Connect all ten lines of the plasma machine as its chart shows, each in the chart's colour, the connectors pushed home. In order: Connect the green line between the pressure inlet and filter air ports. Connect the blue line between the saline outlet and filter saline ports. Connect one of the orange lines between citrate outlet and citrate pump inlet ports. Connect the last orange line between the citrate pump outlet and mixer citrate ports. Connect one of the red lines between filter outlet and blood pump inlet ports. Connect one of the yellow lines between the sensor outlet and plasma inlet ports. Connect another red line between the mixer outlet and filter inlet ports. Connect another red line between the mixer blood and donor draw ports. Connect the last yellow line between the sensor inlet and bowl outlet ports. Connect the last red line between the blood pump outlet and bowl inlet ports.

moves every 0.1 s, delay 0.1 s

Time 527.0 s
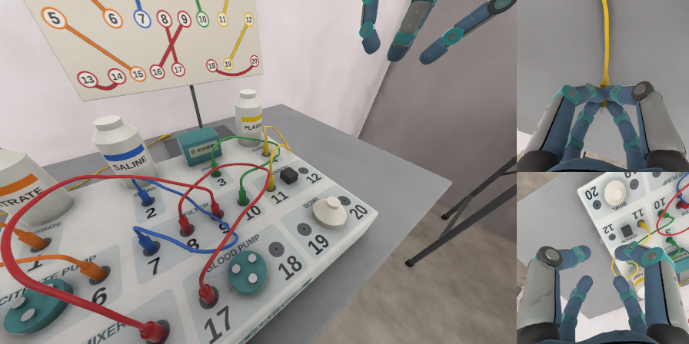C540 R539505307490600502419491558040t500474623i526500623m500527623r474500623e614459286 L364565292485598515599515502011t500511620i506500620m500487623r485500623e356461236 E500541

L512500478499481500500t500498499i497500498m500508496r508500496
L512500478500481500500t500495498i493500496m500512494r512500494
L512500478500481500500i493500496
L512499478500481500500
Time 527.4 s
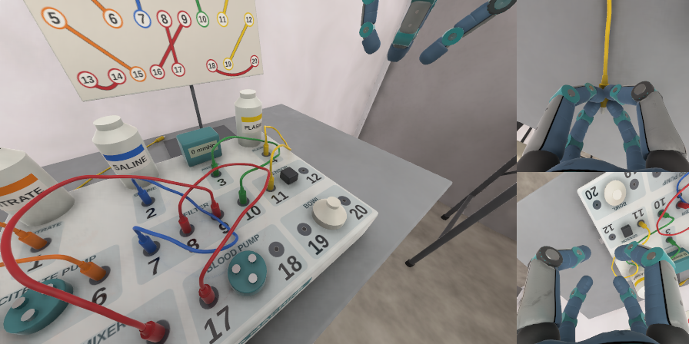C540 R539505307490600502419491558040t500474623i526500623m500527623r474500623e614459286 L369565283482598510594514530010t500510620i505500619m500487622r485500622e355460234 E500541

L512499478500481500500t500503502i504500503m500503499r504500499
L512500478500481500500
L512500478500481500500t500503501i504500502
L512500478500481500500t500498499i498500499m500508496r508500496
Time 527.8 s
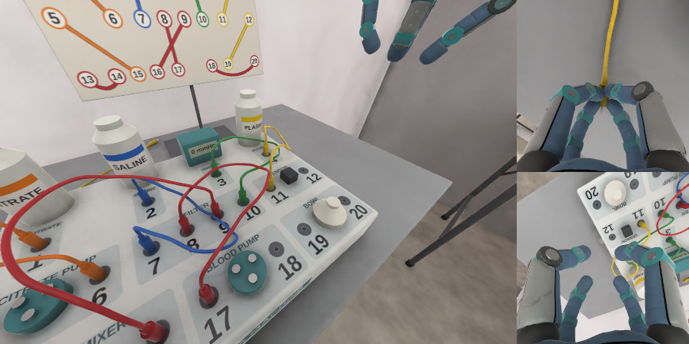C540 R539505307490600502419491558040t500474623i526500623m500527623r474500623e614459286 L375566273480598505582514555012t500512622i507500621m500486623r485500623e355460232 E500541

L511500478499481500500t500495497i493500495m500512493r512500493
L512500478499481500500i493500496
L512500479500481500500
L512499481500482500500t500499500i499500500m500508496r509500496
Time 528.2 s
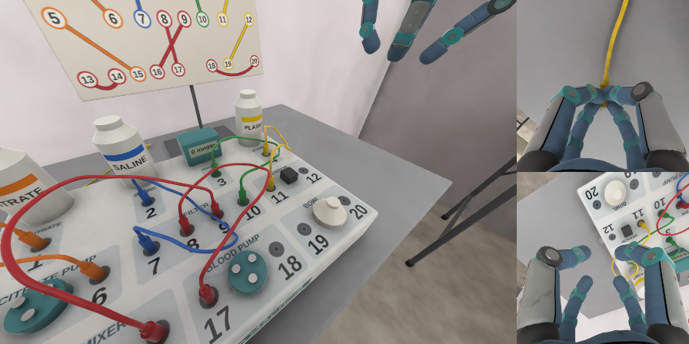C540 R539505307490600502419491558040t500474623i526500623m500527623r474500623e614459286 L380566263479598498563515576009t500509620i504500618m500487622r485500623e354461231 E500541

L512499482500481500500t500498499i497500498m500511494r513500494
L512500485500481500500e500502503
L512500488500481500500
L512500493500482500500
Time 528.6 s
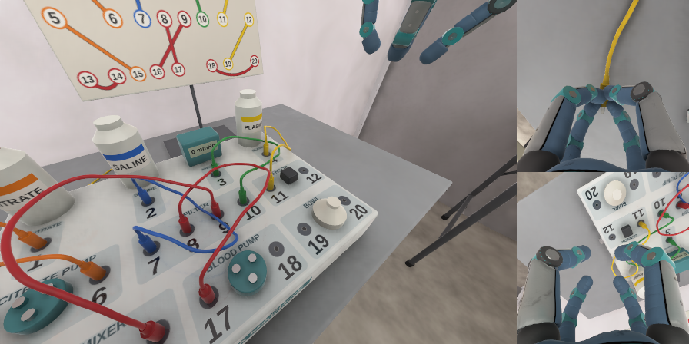C540 R539505307490600502419491558040t500474623i526500623m500527623r474500623e614459286 L385567256481598493539514591009t500509620i504500618m500487622r485500623e354462231 E500541

L513501493499484500500
L514502488500488500500
L514502480500492500500
L511504469500496500500
